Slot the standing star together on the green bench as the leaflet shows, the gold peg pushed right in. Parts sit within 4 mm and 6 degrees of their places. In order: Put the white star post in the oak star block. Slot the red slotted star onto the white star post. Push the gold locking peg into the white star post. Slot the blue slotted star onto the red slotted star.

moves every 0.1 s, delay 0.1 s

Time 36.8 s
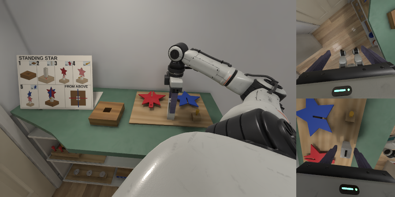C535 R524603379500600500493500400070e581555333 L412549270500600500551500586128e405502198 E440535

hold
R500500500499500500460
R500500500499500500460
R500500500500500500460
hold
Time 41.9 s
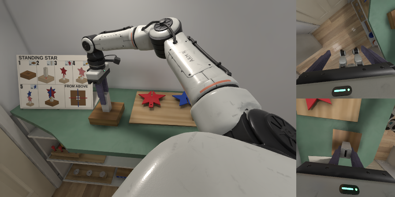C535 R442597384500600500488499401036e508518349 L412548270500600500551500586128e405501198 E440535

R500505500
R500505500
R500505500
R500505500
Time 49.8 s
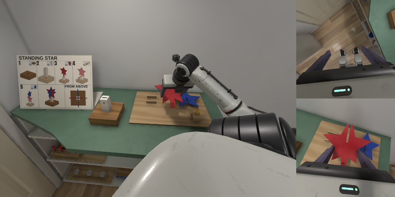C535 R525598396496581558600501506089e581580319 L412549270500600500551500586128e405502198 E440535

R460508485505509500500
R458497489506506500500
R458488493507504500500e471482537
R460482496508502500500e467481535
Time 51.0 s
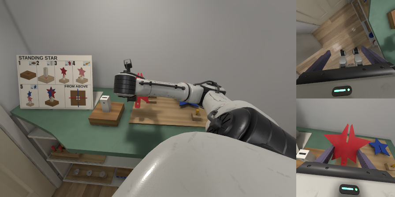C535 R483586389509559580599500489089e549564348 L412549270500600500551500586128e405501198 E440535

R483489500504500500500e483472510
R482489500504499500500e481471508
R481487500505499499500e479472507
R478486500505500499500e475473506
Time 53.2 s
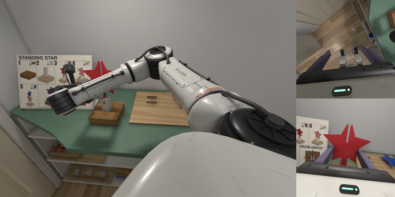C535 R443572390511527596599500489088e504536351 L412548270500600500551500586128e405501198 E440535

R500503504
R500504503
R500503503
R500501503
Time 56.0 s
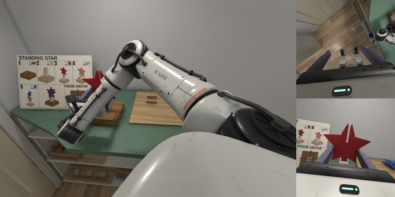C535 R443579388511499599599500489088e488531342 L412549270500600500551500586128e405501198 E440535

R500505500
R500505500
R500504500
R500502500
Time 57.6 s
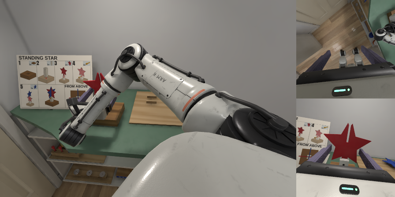C535 R443582388511499599599500489114e487533342 L412549270500600500551500586128e405501198 E440535

R500500492497500501500
R499502484492500501500
R502503476488500501500e503486500
R508505473485500501500e507484502
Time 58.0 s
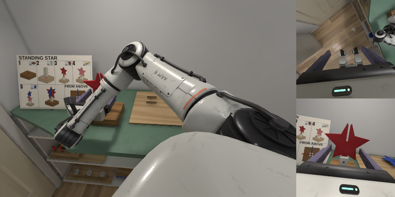C535 R443583383511507599599500489114e488531342 L412549270500600500551500586128e405501198 E440535

R519507478482500502500e521486510
R531508486481500502500
R539509491481500501500
R542509494482501501500
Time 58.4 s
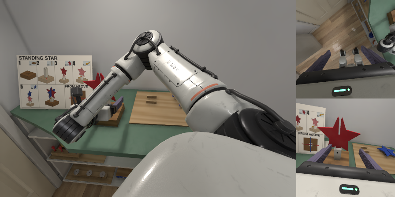C535 R453586374509533594599500490114e497525346 L412549270500600500551500586128e405501198 E440535

R543509495482501501500
R544509496481500501500
R544508496481500502500
R543508496482501502500
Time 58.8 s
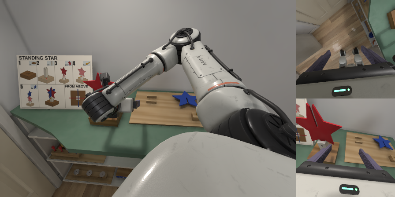C535 R472589372508559581600499491114e523524353 L412549270500600500551500586128e405501198 E440535

R542507497482501501500
R542507498482500501500
R542508498482500501500
R542508499482500501500
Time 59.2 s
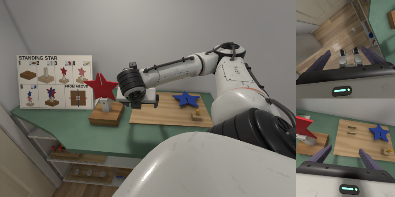C535 R490593370506579561600500491114e555533350 L412549270500600500551500586128e405501198 E440535

R542506500482500501500
R543506501482501501500
R543506501482501501500
R543506502481500501500e525511475
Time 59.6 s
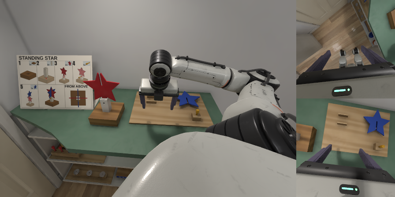C535 R509595370503593537600500491114e577550338 L412549270500600500551500586128e405501198 E440535

R542505503482500501500e523497478
R542504504482500501500e518490483
R542504504482500501500e514485487
R542504505482500501500e511481491
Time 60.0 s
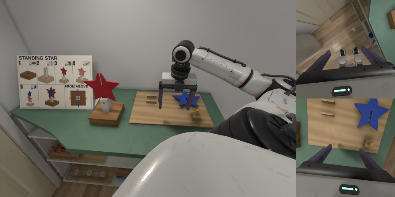C535 R528597371500600509600500491114e587551327 L412549270500600500551500586128e405501198 E440535

R542503506482500501500e507477495
R542503506483499500500e502476500
R539503506484499500500e497478506
R535502506485500501500e493482509 Le500500500
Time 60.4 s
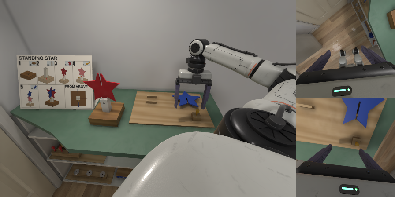C535 R546599374499598481600500492114e591542325 L412549270500600500551500586128e405502198 E440535

R527501505489500501500e492484509
R519501503493500500500e494488506
R509500501497500499500
hold
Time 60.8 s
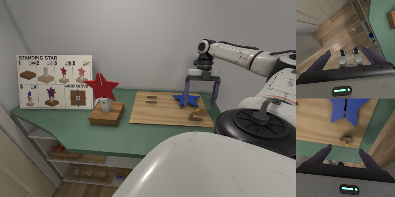C535 R557599375497594466600501492114e588535328 L412549270500600500551500586128e405501198 E440535

hold
R500509499500500500460
R500518498500500500460
R500519499500500499460
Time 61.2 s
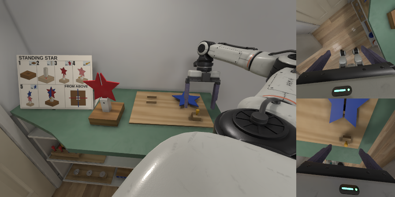C535 R557602375497594466600500492114e588535329 L412549270500600500551500586128e405501198 E440535

R500515500
R499509500500500500460
R500503500500500500462
R500500500
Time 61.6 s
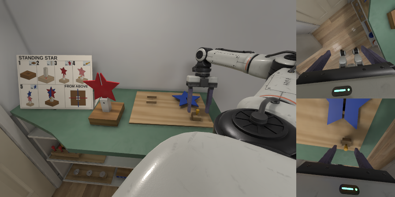C535 R557607375498594466600500492074e587535329 L412549270500600500551500586128e405501198 E440535

hold
hold
hold
hold
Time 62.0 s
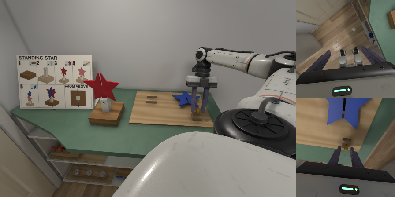C535 R557607375498594466600499492038e587535329 L412549270500600500551500586128e405501198 E440535

hold
hold
R501500500
hold
hold
hold
R500500500500500500462
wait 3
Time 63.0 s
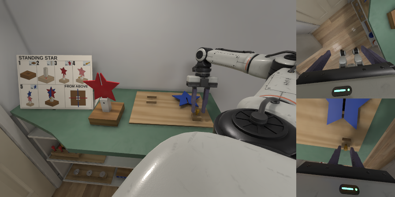C535 R557607375498594466600499492038e587535329 L412549270500600500551500586128e405501198 E440535

hold
hold
R500495500
R500485500
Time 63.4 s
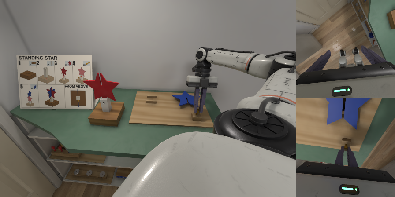C535 R557607375498594466600499492014e587535329 L412549270500600500551500586128e405501198 E440535

R498475499501500500500
R495469498502500500500
R483475497506500500500e505492493
R466490496512500499500e506492492
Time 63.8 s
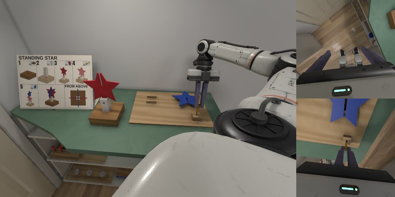C535 R556597375498595468600500492014e588534328 L412549270500600500551500586128e405501198 E440535

R456500494516500498500
R453503494518501499500
R453504494518501500500
R454504494517500500500
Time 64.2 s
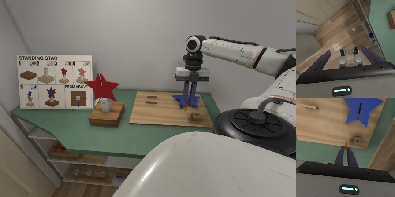C535 R539596372501600490600498492014e590532325 L412549270500600500551500586128e405501198 E440535

R453503494517500499500
R453503494518500499500
R453503493518500499500
R454502493517501499500
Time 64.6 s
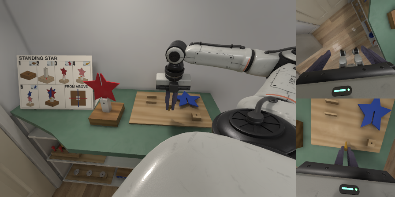C535 R518597370503598518600498491014e586532330 L412549270500600500551500586128e405501198 E440535

R454502494517501499500
R454502494518500499500
R454502493518500499500
R454501493518500499500
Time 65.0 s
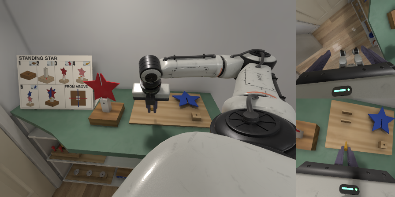C535 R497598367505590543600499490014e569538344 L412549270500600500551500586128e405501198 E440535

R458500494516500499500e437519520
R464500495514501499500
R469500495512500499500e450507507
R470501494511500499500e452492505
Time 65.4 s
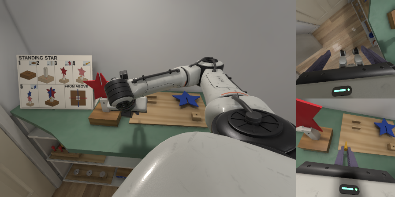C535 R479598364507577564599499489014e542546354 L412549270500600500551500586128e405501198 E440535

R467500494512500499500e443478501
R464499495514500499500e437473495 Le500501501
R461499497515500499500e432475486
R458499498516500499500e432480479
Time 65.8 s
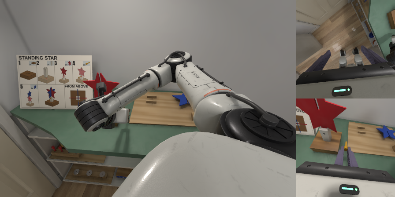C535 R464598362509562578599500489014e517539354 L412549270500600500551500586128e405501198 E440535

R458499502516500499500e442490477
R462499507515499499500e454500477
R470500508511499499500e470504483
R480500506507499499500e481504488
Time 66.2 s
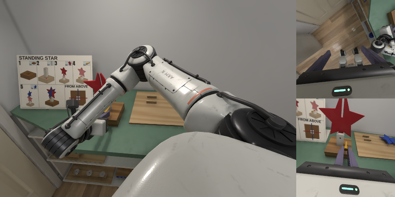C535 R446597364511541591599500488014e491534344 L412549270500600500551500586128e405501198 E440535

R489500504504499500500
hold
L500500500
hold
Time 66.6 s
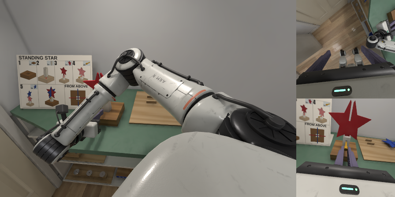C535 R440597366510534594599501489014e485535341 L412548270500600500551500586128e405501198 E440535

R500500500500500499507
R500500501500501499500
R501500504
R501500505
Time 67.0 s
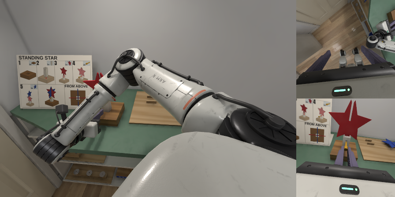C535 R441597366511534593599500488014e485535341 L412548270500600500551500586128e405501198 E440535

R501500506
R500500506500500500507
R500500505
R500500505
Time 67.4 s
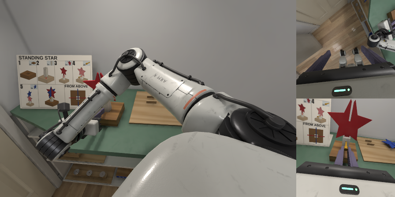C535 R441597368511534593599500488014e486535342 L412548270500600500551500586128e405501198 E440535

R501500505
R501500505
R501500505
R501499506
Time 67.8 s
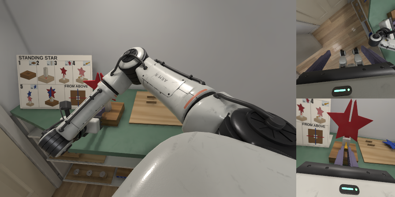C535 R441597370511534593599500488014e487535343 L412548270500600500551500586128e405501198 E440535

R501499506
R500500505
R500500505
R501500505
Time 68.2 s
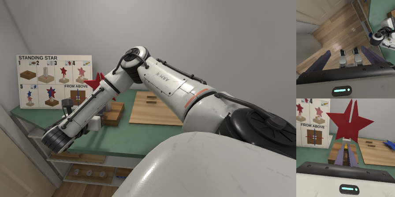C535 R441597373511534593599500488014e488535343 L412548270500600500551500586128e405501198 E440535

R501500506499500500500
R501500506
R500500505
R500500505
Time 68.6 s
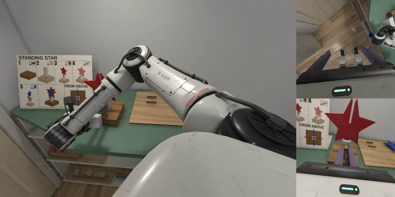C535 R442597375511535593599500488014e490534344 L412548270500600500551500586128e405501198 E440535

R501500506
R501500506
R500500505
R500500503
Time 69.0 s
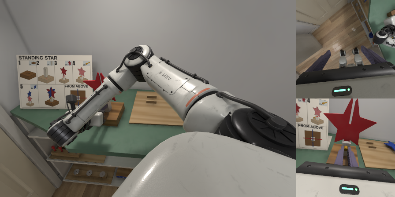C535 R442597378511535593599500488014e491534345 L412548270500600500551500586128e405501198 E440535

hold
hold
R500500500500500500540
R500500500500500500540
R500500500500500500540
